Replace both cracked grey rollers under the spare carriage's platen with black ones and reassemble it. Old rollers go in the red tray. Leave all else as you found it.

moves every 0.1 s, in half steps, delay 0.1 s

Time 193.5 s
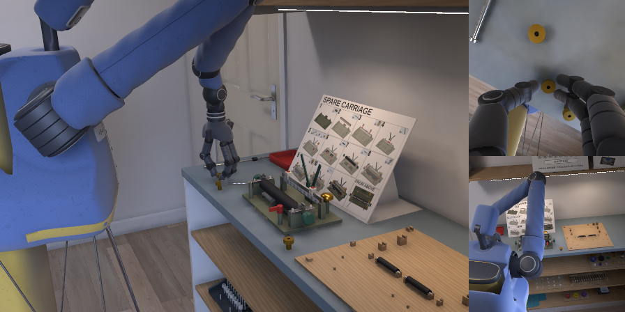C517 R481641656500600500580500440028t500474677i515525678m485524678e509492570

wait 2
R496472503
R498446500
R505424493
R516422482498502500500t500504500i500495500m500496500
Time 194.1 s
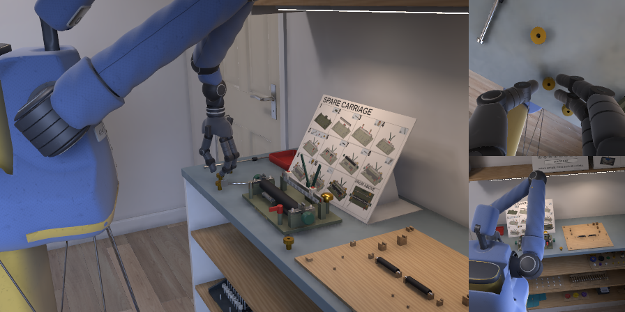C517 R481634656500600500580500440028t500474677i515525678m485524678e506487565

R532434467498514500500t500505500i500494500m500495500e485464438
R546458453500526500500t500505500e498482428
R560480437500534500500t500501500i500499500m500499500e508498416
R570494425498536500500t500503499i500497499m500498499e513510411
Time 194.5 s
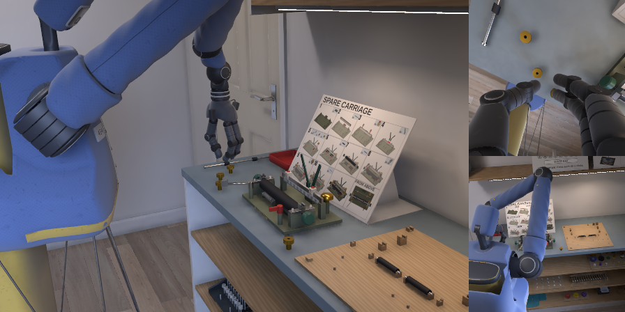C517 R489622648501600501572500431018t500479677i515519678m485520678e505481550

R575500420498536500500t500502500i500498500m500497500e511514409
R575500420500536500500t500503499i500497499m500498499e507514412
R570500423500534500500t500503499i500497499m500498500
R566500428498532500500t500500501i500499500
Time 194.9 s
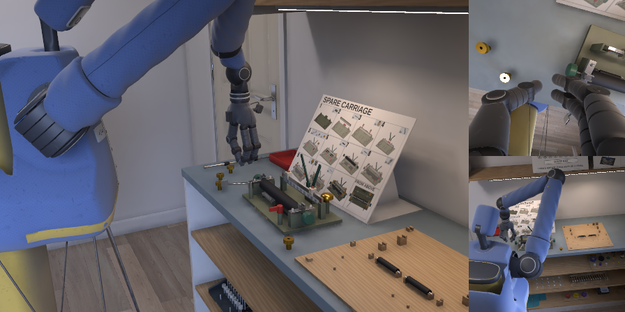C517 R503622633500600501555501416014t500481676i515518678m485518678e506483536

R554500442498526498500t500501500i500499500
R539498460498518498500t500502499i500498499m500498499
R517498481498510498500t500499500i500501500m500500501
R503498495
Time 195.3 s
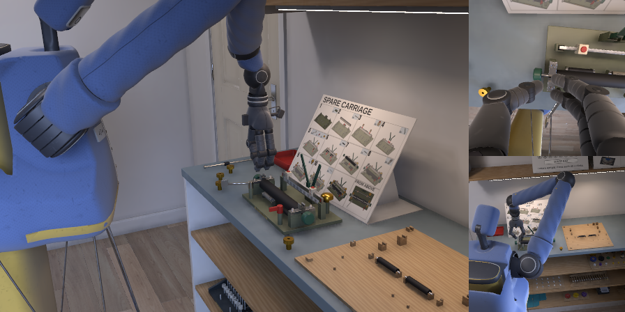C517 R515622621500600500538501407011t500483676i515516677m485517677e507486522

Rt500498501i500502501
hold
R498500500
R500512500
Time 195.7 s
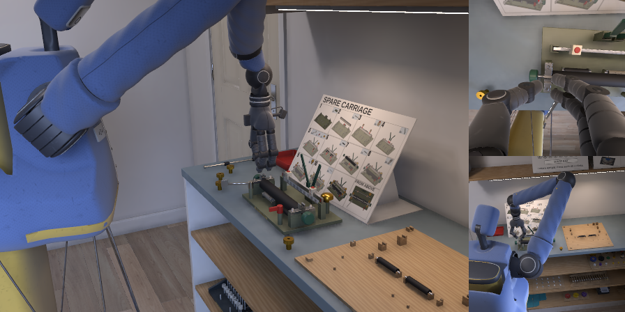C517 R516622620500600500536500407014t500481676i515517678m485517678e507486522

R500524502
R499524504
R498518502
R498514500e506508501
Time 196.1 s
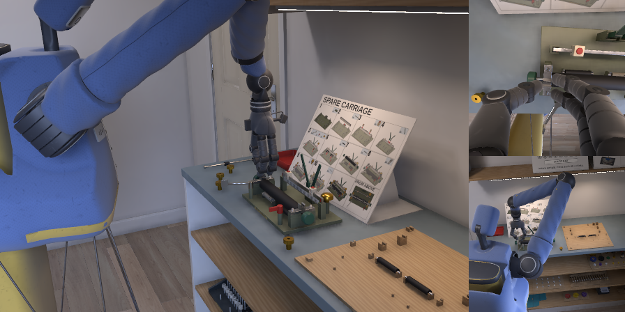C517 R516627620500600500536500407014t500481676i515517678m485517678e509489523

R496512501
R496506503
hold
Rt500504500i500496500m500495500
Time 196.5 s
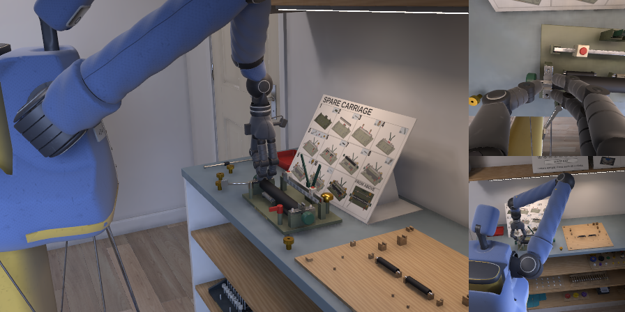C517 R516629620500600500536500407014t500481676i515517678m485517678e509490524

Ri500495500m500494500
Rt500505500i500495500
Rt500499500i500498500m500493499
Rt500502499m500496498
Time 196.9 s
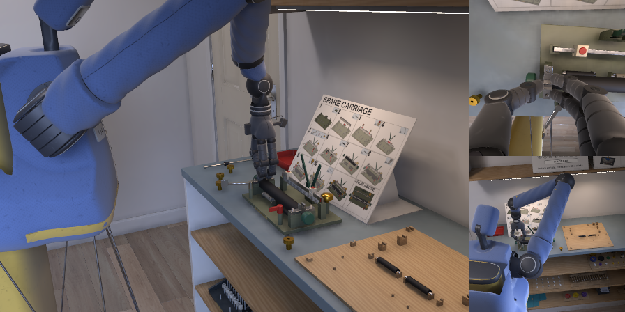C517 R516629620500600499536499407008t500484677i515514678m485515679e509490524

Rt500504498i500498499m500496498
hold
Ri500497499
hold
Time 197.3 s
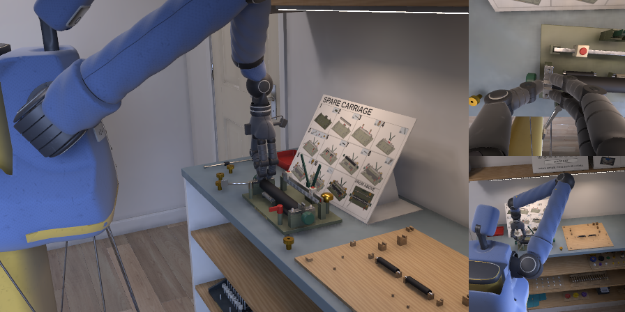C517 R516629620500600499536499407008t500484676i515514678m485514678e509490524

hold
R498490502i500498499
R498482502
R498476502
R498474500
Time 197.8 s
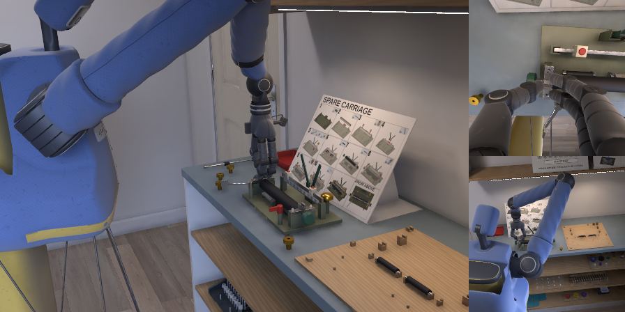C517 R516627620500600500536500407007t500484676i515513678m485514678e508488523

R498472500
R498472502
R499474510500498500500
R503478520
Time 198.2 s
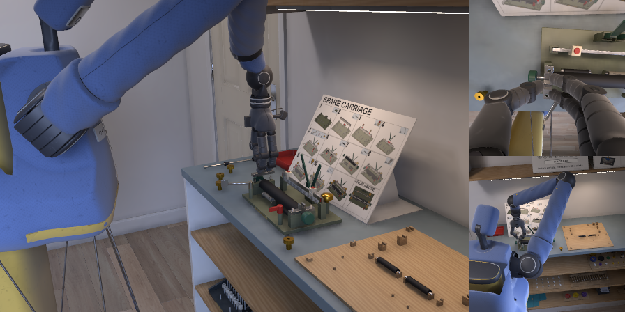C517 R516622620500600500536500407007t500484676i515513678m485514678e506486522

R510486539500498500500e501496534
R519494560500498500500e508500555
R526498583500496500500e513508575
R529502591500494500500e516514585
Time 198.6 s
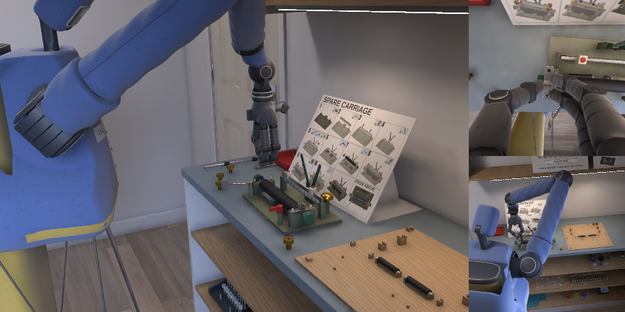C517 R519620629500600500538500407007t500484676i515513678m485514678e507485533

R524516579e517522576
R519530560500496498500
R509556537502498498500
R505572520
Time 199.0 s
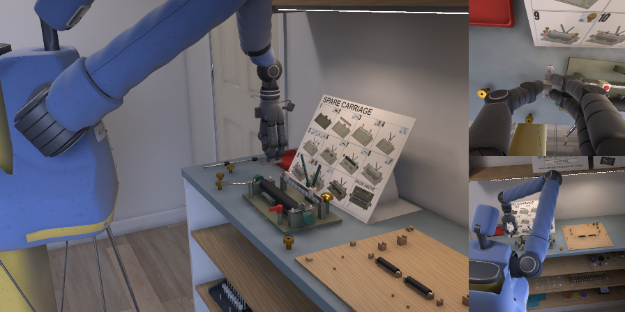C517 R524623643499600499541499409007t500484676i515513678m485514678e510488545

R499572506
R498560502
R496540503
R496524503t500503499m500498499
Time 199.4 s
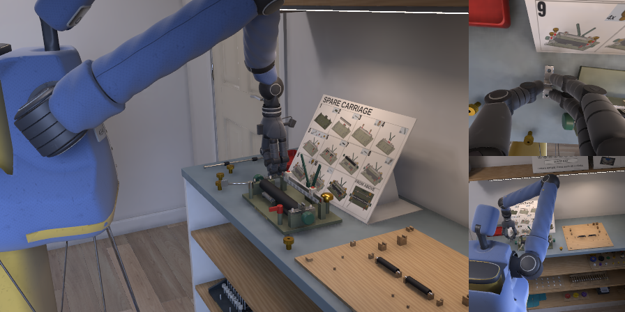C517 R525639646500600500541500409007t500484676i515513678m485514678e516499550

Rt500501500i500499500m500499500
R498502500t500499500i500501500m500501500
Rt500498500i500502500m500502500
Rt500497500i500503500m500503500
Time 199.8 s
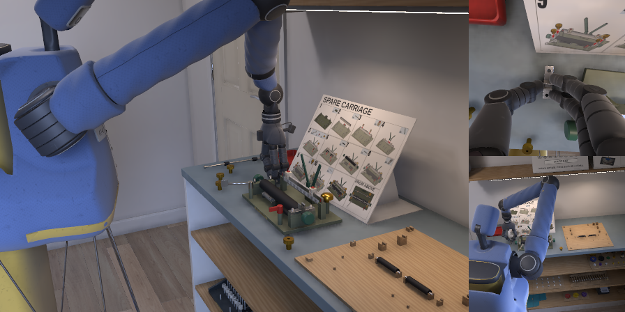C517 R525641646500600500541500409009t500483677i515514678m485515678e516500550

hold
Rt500499500i500502500
Ri500502500m500501500
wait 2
R498470500e490482497
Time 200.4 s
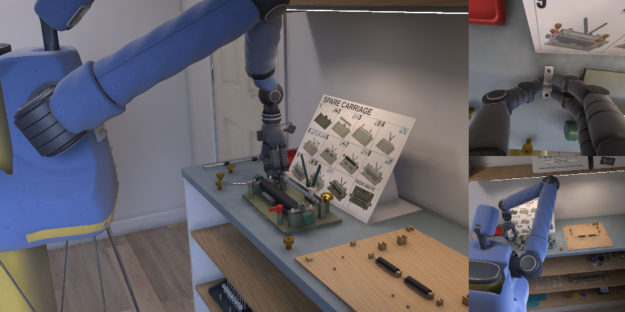C517 R525641646500600500541500409014t500481677i515517678m485518678e516500550

R498442498e480464491
R495418491
R493416477500504500500m500499500
R495434462500532500500
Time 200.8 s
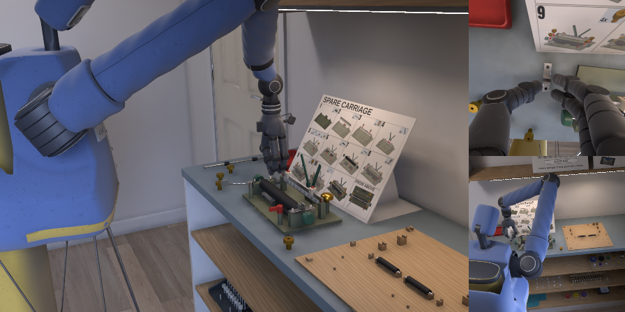C517 R525632645500600500541500409014t500481677i515518678m485518678e513493547

R495458450498562502500
R493480438498580502500e502508433
R492488428498586502500e501512425
R490494421498586500500e502518417
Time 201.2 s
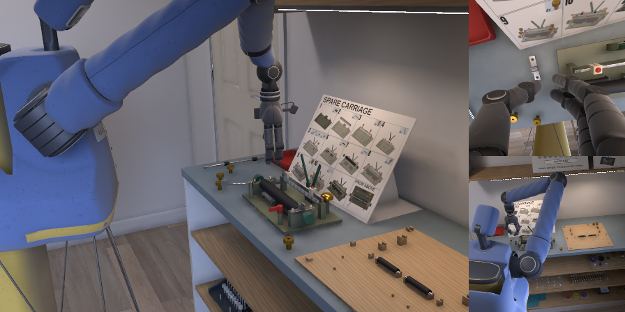C517 R524622635500600500505500400014t500481677i515518678m485517678e511490534

R490498419498586500500e501522413
R490498417498588500500e497522411
R492498418500588502500e493522412
R494498418498588502500e491522412
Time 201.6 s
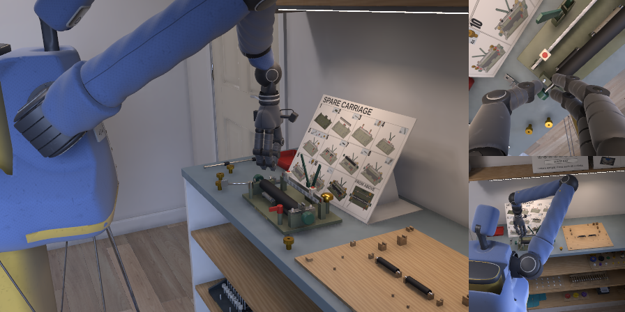C517 R522621615500600500439501421014t500481677i515518678m485517678e510495511

R500498417498588500500e488522417
R504500419498586500500e484524419
R511498420498586500500e482524418
R515498421498588502500e481524422
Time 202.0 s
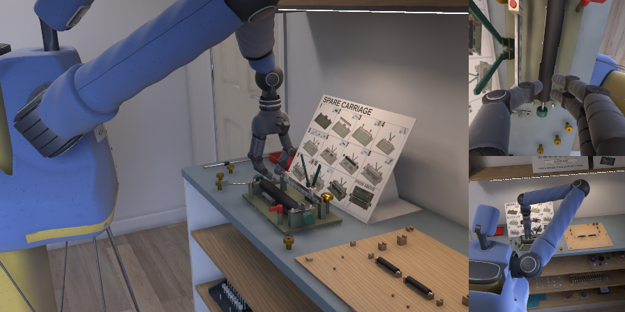C517 R523621598500600500404501472014t500481677i515518678m485517678e506499493

R521498422498588502500e479524424
R525498422498588500500e479528426
R529498423498588500500e477528429
R531498425498586500500e476526433
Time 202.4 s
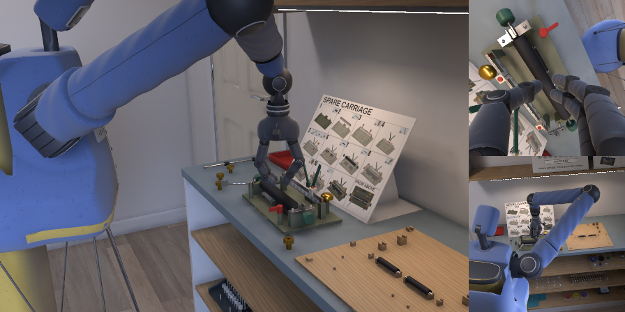C517 R528621581500600500406500535014t500481677i515518678m485517678e501504478

R531498425498584500500e475526437
R531496433498578500500e478524447
R528498441498572500500e481522454
R526500458498556498500e487516469
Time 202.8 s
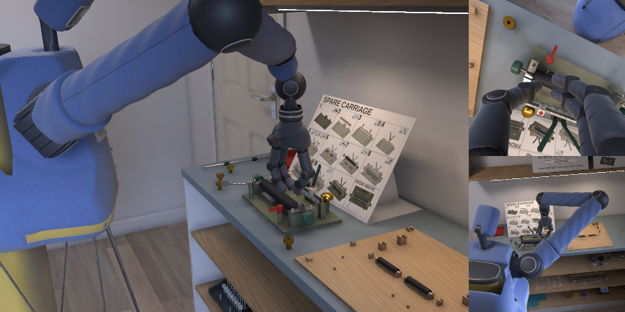C517 R535621566499600500441499581014t500481677i515518678m485517678e496508466

R522502471498542498500
R512500486498522498500
hold
R498498502500500500500
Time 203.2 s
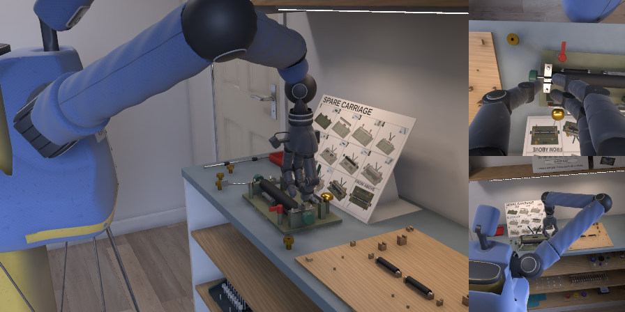C517 R539622560500600500464500593014t500481677i515518678m485517678e495510464

hold
R498500502
R498510502
R498522502
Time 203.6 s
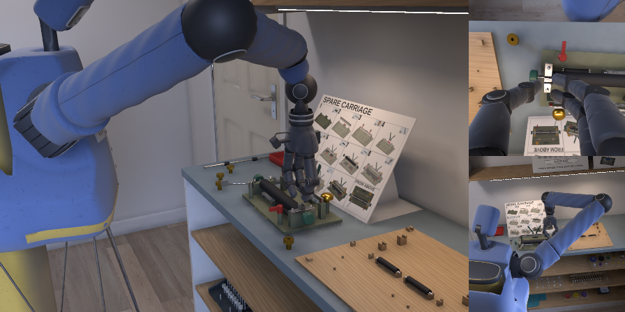C517 R539622560500600500464500593014t500481677i515518678m485517678e496511464

R496524503
R496520503
R496514503
R498512502
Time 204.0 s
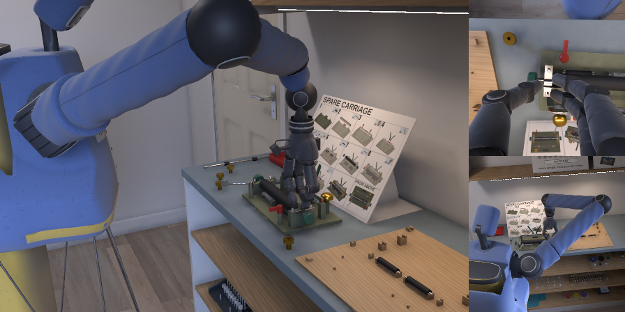C517 R539628560500600500464500593014t500481677i515518678m485517678e497513464

hold
hold
R496498501t500504500i500496500m500495500
Rt500505500i500495500m500494500
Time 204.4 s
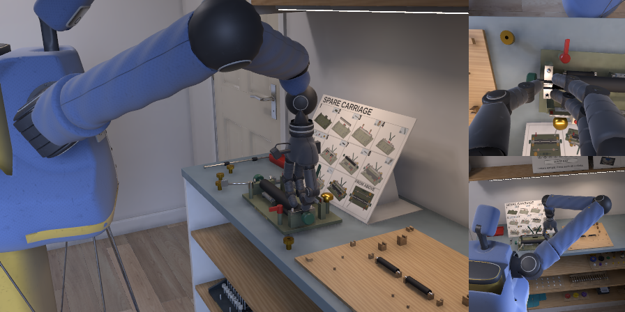C517 R539629560500600500464500593014t500481677i515518678m485517678e497514464

Rt500505500i500495500
Rt500500499i500498500m500498499
Rt500503498i500498499m500496498
hold
Rt500504499
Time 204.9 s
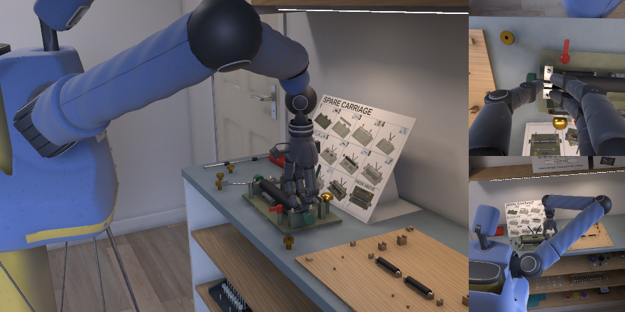C517 R539629560500600500464500593009t500483676i515514678m485515679e497514464

hold
hold
R498488502
R498480502
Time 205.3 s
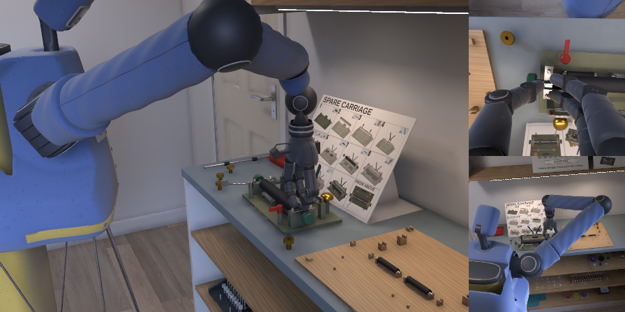C517 R539629560500600500464500593007t500484676i515514678m485514678e497514464

R498474502e494488501
R496474503e492486499
R498472502
R498472502
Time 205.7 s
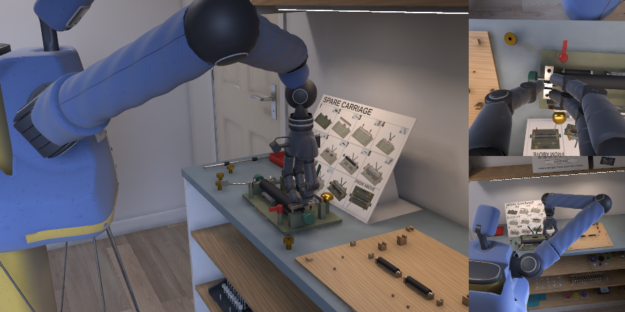C517 R539624560500600500464500593007t500484676i515514678m485514678e496511464

R506474499e494488499
R515476494e488472504
R536484487e491470509
R555492478e499486508
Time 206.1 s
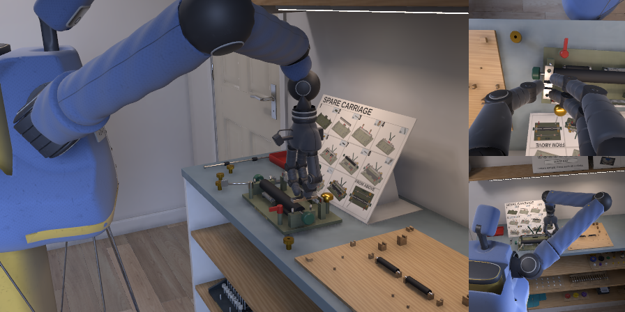C517 R543620559500600500464500593007t500484676i515514678m485514678e494506465

R578498468e507504507
R590502465e513512508
R578516468e518518510
R559530477e520522509
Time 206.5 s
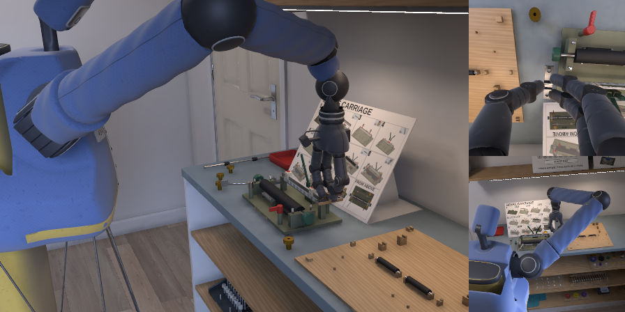C517 R560621552499600501464499593007t500484676i515514678m485514678e496507467

R534554487e525544502
R516570496e526558496
R504574499e523556495
R498562500e518542497
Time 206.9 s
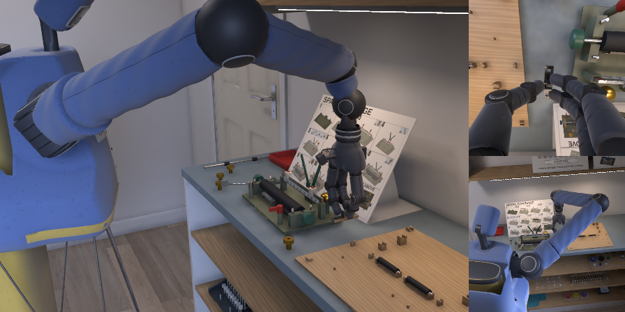C517 R565635550499600500464500593007t500484676i515514678m485514678e501516468

R496538501e510524499
R496522503i500498499
R498506502t500501499i500499499m500498499
Rt500498500i500502500m500502500
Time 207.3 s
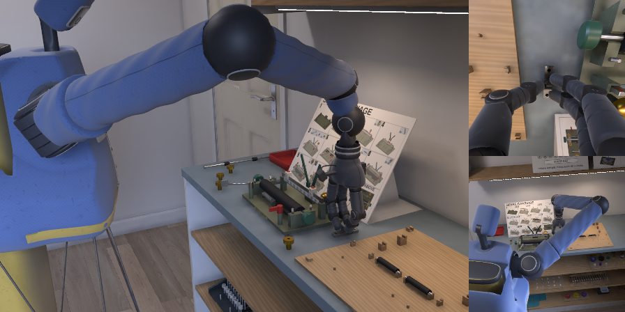C517 R565641550500600500464500593007t500484676i515514678m485514678e502518468

R498498500t500497500i500504500m500504500
Rt500497500
Ri500503500m500503500
Rm500501500
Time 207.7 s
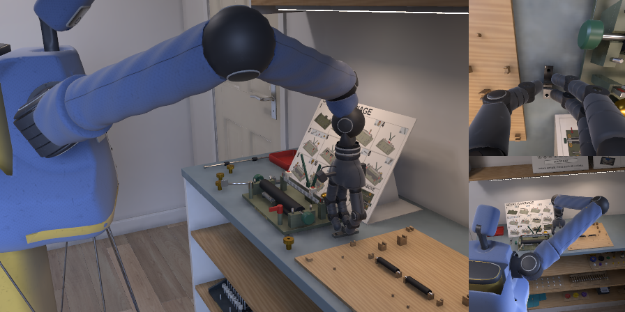C517 R565641550500600500464500593014t500481676i515518678m485518678e502519468

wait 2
R496472503
R496446503
R489422508
R482418515500496500500t500495500i500504500m500504500e484462502
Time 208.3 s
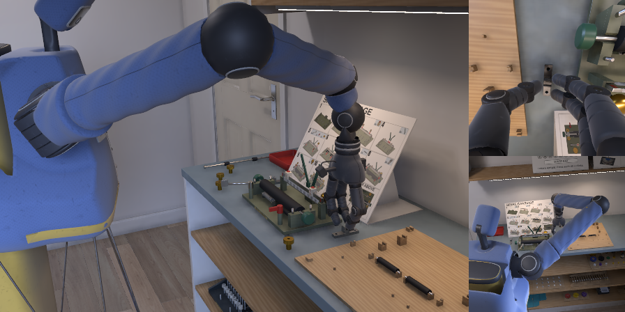C517 R565634550500600500464500593015t500480676i515518678m485518678e500515467

R471432524500478500500t500489500i500511500m500511500e487462508
R462454530498458500500i500510500e492468511
R451476537498444500500e496478511
R444486545500436500500e498482512
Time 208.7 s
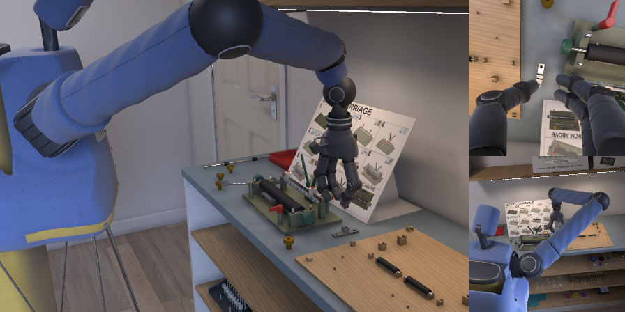C517 R559622555500600500446500584034t500471676i515527678m485527678e497507469

R439490551500432500500e500482516
R435494554500434500500e505486521
R438496558500434500500e508486525
R440498559500434502500e510486529
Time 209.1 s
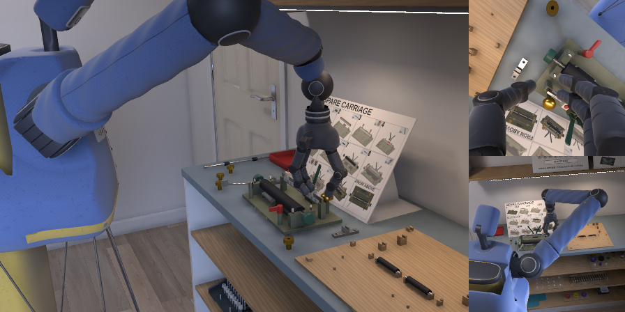C517 R546621565501600500413501549037t500470676i515529678m485529678e498503473

R445498565500432502500e513484536
R447498568500432500500e516484540
R450496570500434500500e517484544
R453496567500436502500e517486544
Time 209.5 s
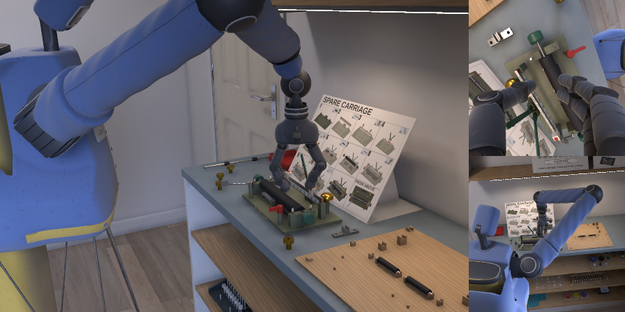C517 R536621576501600499400501508037t500470676i515529678m485529678e500499480

R460498556500446502500e512486539
R470498545502458500500
R482506529502474500500
R490512514
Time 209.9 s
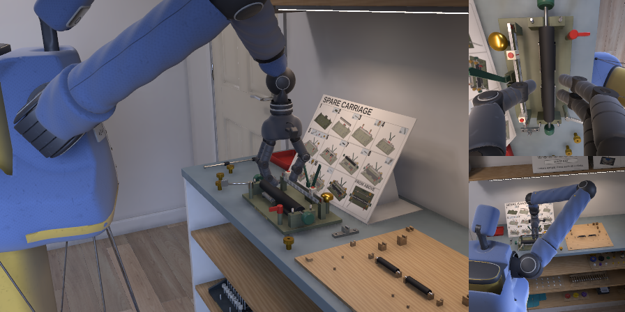C517 R529621588501600499405500469037t500470676i515529678m485529678e502495490

R495510505500496502500
hold
hold
hold
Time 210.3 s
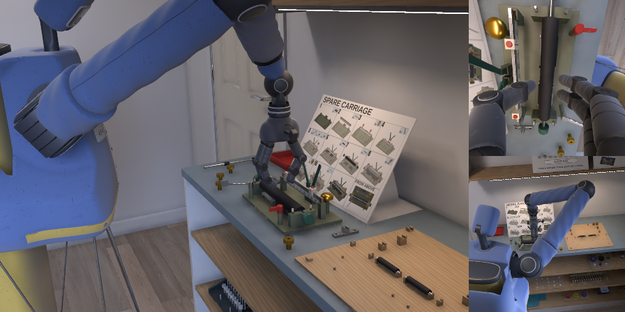C517 R527623590500600500407500463037t500470676i515529678m485529678e504496491

hold
R498518500
R498536500
R498544498
R498538500
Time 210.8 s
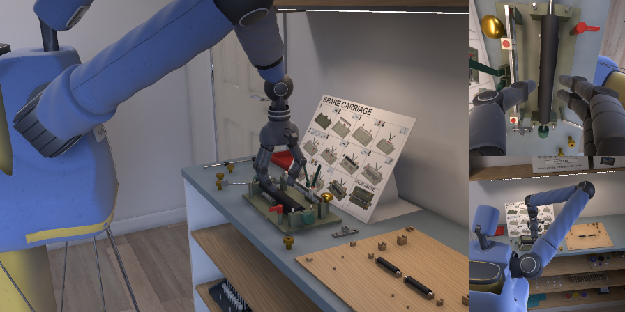C517 R527627590500600500407499464037t500470676i515529678m485529678e505499491

R498534500e514524500
R496530501e510518503
R498516500
hold
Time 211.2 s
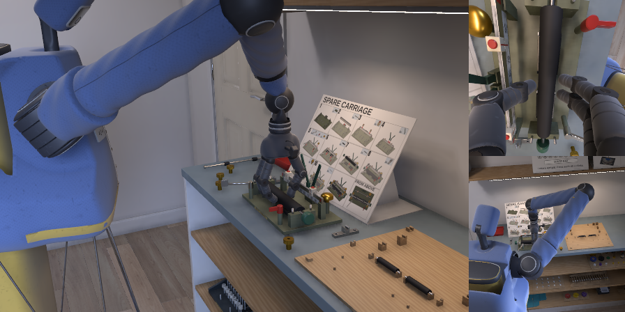C517 R527636589500600500407499464037t500470676i515529678m485529678e508503493

hold
Rt500504500i500496500m500495500
Rt500511500i500489500m500489500
Rt500505499i500496499m500495499
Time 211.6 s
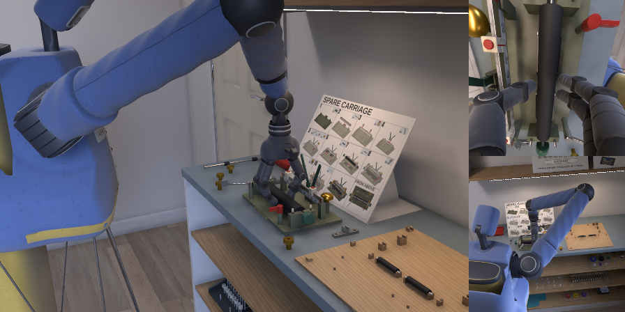C517 R528636589500600500407500464030t500473677i515525678m485525678e508503492

Rt500512496i500491497m500490497
Rt500520491i500485494m500484493
R496498503t500522490i500484494m500483493
Rt500523490i500482494m500481493
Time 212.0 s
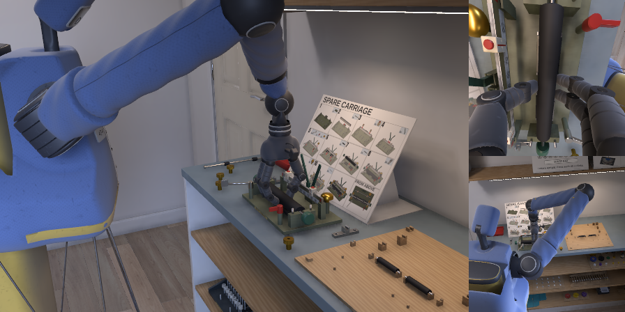C517 R528636589500600500407500464026t500475676i515523677m485523678e508503492

Rt500523491
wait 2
R498482502
R498466502
R498452502
